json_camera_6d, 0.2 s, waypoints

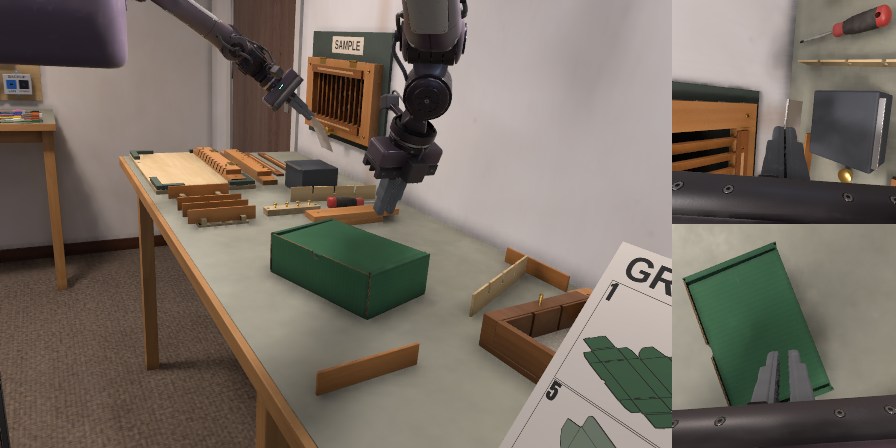R 81 -30 898, -24 77 60, 87 -10 48, 9. L -74 -298 1484, 71 63 31, -64 76 -7, 0. Base. Camera 394, 7 -95 -31
{"right": {"position": [0.081, -0.030, 0.898], "rotation": [-0.425, -0.636, 0.645, 0.872, -0.097, 0.479], "gripper": 0.009}, "left": {"position": [-0.074, -0.298, 1.484], "rotation": [0.280, 0.153, -0.948, -0.643, 0.763, -0.067], "gripper": 0.000}, "base": [0.000, 0.000, 0.000]}

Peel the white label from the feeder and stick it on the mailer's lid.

{"right": {"position": [0.081, -0.030, 0.898], "rotation": [-0.425, -0.636, 0.644, 0.872, -0.097, 0.479], "gripper": 0.009}, "left": {"position": [-0.074, -0.302, 1.484], "rotation": [0.280, 0.153, -0.948, -0.643, 0.763, -0.067], "gripper": 0.000}, "base": [0.000, 0.000, 0.000]}
